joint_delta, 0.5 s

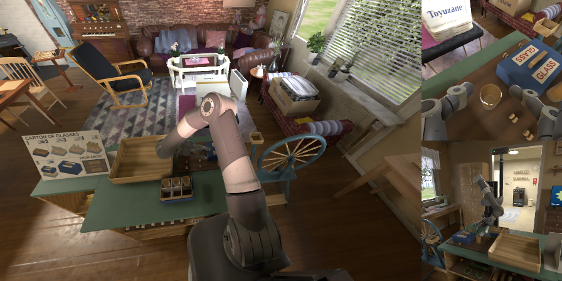R joints 6 61 39 103 104 -91 82, 682 45 121, 45 -62 -64, -80 -61 2, 61, tips 0 -43 175, 30 124 158, 0 41 178, -30 124 157. Torso joints 866. Base. Camera 32 133 915, 63 -20 -75, -29 -96 0

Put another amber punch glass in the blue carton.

R497528495488481498513498t500502500i500501499m500498500r500500500 B500500500
